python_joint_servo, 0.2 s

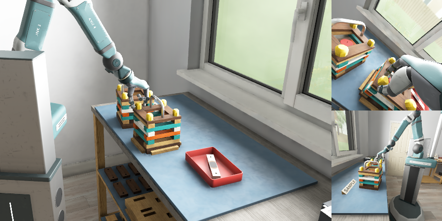R joints 56 11 139 -8 5, 313 -350 177, 5 1 -100, 49 -87 2, 20, tips 14 22 125, 15 71 126, 7 44 74. Torso joints 663. Base. Camera -1036 -507 714, 92 3 -38, 4 -100 3
arm.servo_j([0.985, 0.199, 2.422, -0.144, 0.086])
arm.gripper.move(0.020)
arm.move_thumb(0.014, 0.022, 0.125)
arm.move_index(0.015, 0.071, 0.126)
arm.move_middle(0.007, 0.044, 0.074)
torso.move(0.663)
base.move(0.000, 0.000, 0.000)

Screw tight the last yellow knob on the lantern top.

arm.servo_j([0.943, 0.194, 2.435, -0.188, -0.389])
arm.gripper.move(0.007)
arm.move_thumb(0.015, 0.030, 0.125)
arm.move_index(0.015, 0.063, 0.126)
